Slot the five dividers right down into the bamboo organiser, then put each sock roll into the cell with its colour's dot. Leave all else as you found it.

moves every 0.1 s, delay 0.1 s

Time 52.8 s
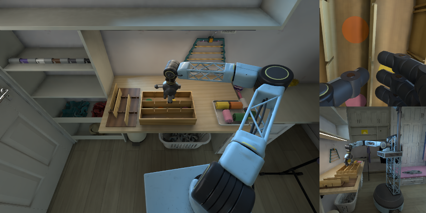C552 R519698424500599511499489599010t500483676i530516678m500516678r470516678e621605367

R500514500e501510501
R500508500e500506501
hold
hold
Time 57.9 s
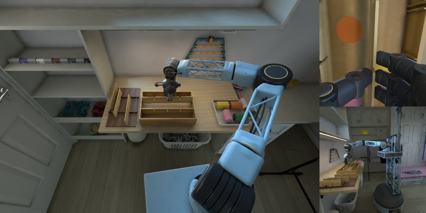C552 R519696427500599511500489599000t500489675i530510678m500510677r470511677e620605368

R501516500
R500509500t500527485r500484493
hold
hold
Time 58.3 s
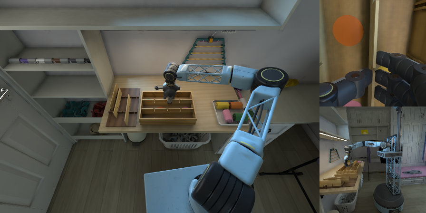C552 R519703427500599511500489599000t500489675i530510678m500510677r470511677e620610369

Rt500514494i500492497m500492497r500492497
Rt500501500i500499500m500499500r500499500
R500500500t500499500i500501500m500501500r500501500
R500500500
Rt500500499i500501499m500501499r500501499
Rt500500499i500501500
Rt500495500i500505500m500505500r500505500
Rt500493500i500505500
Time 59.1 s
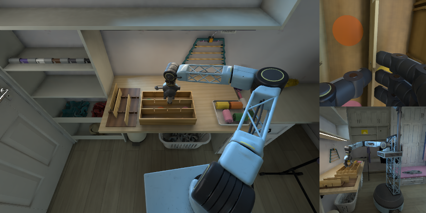C552 R519703427500599511500489599003t500487675i530512678m500512677r470513677e620610369

Rt500493500m500504501
Rt500497501
hold
R500499500
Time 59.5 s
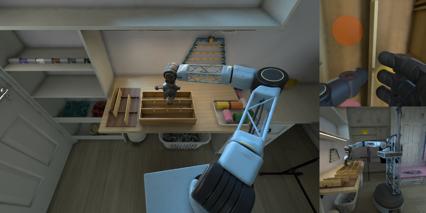C552 R519703427500599511500489599014t500480675i530517678m500517678r470517678e620609369

R500492500t500501500r500501500
R500482500t500505498i500498499m500498499r500498499
R495473498501503502500t500502499i500499500m500498500r500499500
R489469496504507504500t500503499m500499500r500500501e503487495
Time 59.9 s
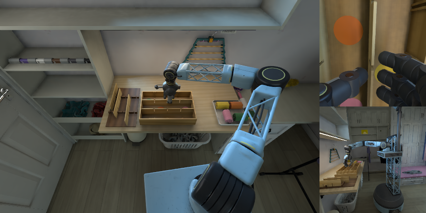C552 R519699427500599511500489599012t500481676i530516677m500517678r470517677e620607368

R482475494506511506500t500506498i500498500m500498499r500498500e505492495
R479485492508513508500t500511496i500495498m500495498r500495498e505498496
R476492491509514509500t500498501i500500501m500500501r500499500e503501498
R475493491509515510500e502502499
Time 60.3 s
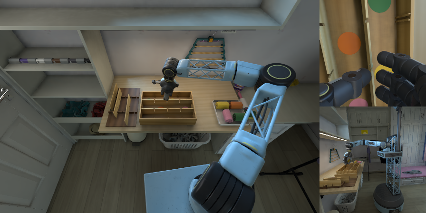C552 R512689425494598520515481597003t500487674i530514677m500514677r470515677e622603367

R475493491509515510500i500502501e499503501
R475493491510515509500m500501500e496505504
R475494490509515509500
R474494490509515509500
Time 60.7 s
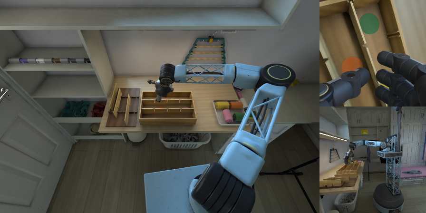C552 R502686422487593535539472588009t500483675i530515678m500515678r470515678e621604367

R473495491508516509500e483510513
R471496490506517508500e477511517
R469498490504518507500e468509521
R468499490502518506500e461508523
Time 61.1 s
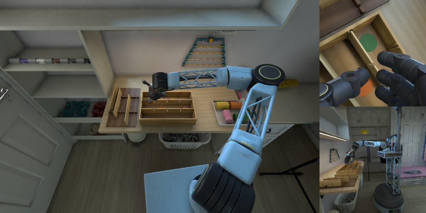C552 R490684418485587548561470573010t500483676i530515678m500515678r470515678e614608372

R467500491500519505500e457508524
R467502491498519504500e454506523
R467502491495519503500e452506521
R468503491493518502500e451510519
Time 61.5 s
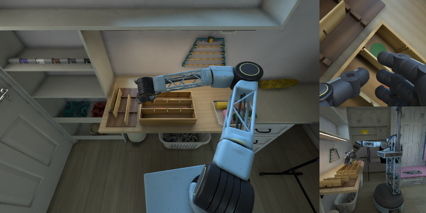C552 R477684414492586551581475554010t500483676i530515678m500516678r470515678e597611382

R469505493491517501500
R470507493490516501500
R471507493489516501500
R472507493488516501500e462513509
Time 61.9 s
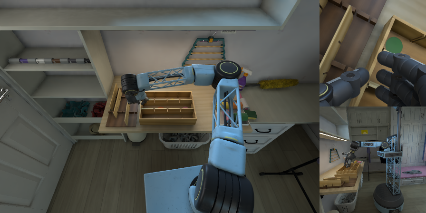C552 R464686410502591541592483534010t500483676i530515678m500515678r470515678e578615388

R473507494488515500500e462518508
R473508494488515500500e465516506
R474508494489514501500e469513504
R477507495490513501500e473513504
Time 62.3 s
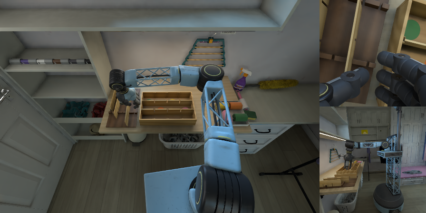C552 R453691407509597523598487515010t500483676i530515678m500515678r470515678e562622392

R482503496492510501500e479511502
R487504497494507500500
R493503498497504500500
hold
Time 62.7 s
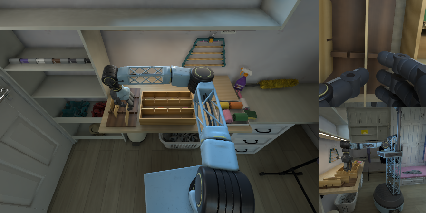C552 R445692405511599510599489501010t500483676i530515678m500515678r470515678e553626392

hold
R501499500500500501500
R500500500
R498506500500499500500
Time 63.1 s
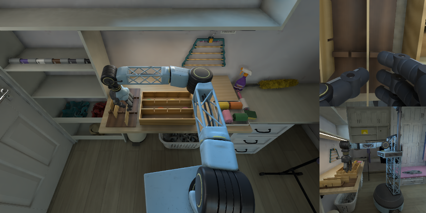C552 R444693405511599509599489499010t500483676i530515678m500515678r470515678e552626392

R496513500500498500500
R495519500500498500500
R498520500
R500518499
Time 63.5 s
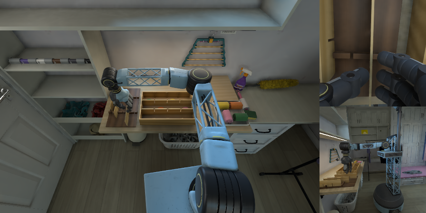C552 R443697405511599509599489501010t500483676i530515678m500515678r470515678e551628392

R500515499e501511500
R500509499
hold
R500498501
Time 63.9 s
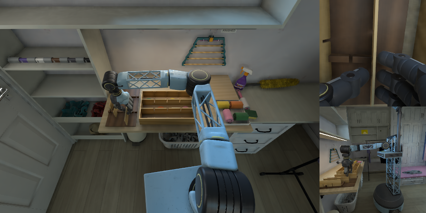C552 R443702404511599509599489502010t500483676i530515678m500516678r470515678e551630392

R500500500
hold
hold
Rt500502500i500498500m500498500r500498500
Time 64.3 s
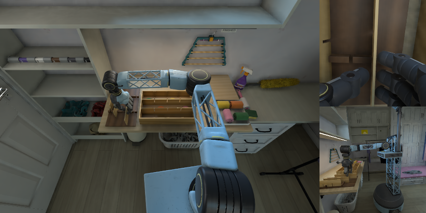C552 R443701404511599509599489502010t500483676i530515678m500516678r470515678e551630392

Rt500504500i500496500m500495500r500496500
Rt500504500i500496500r500496500
Rt500504500i500495500m500495500r500496500
Rt500504500i500495500m500495500r500496500
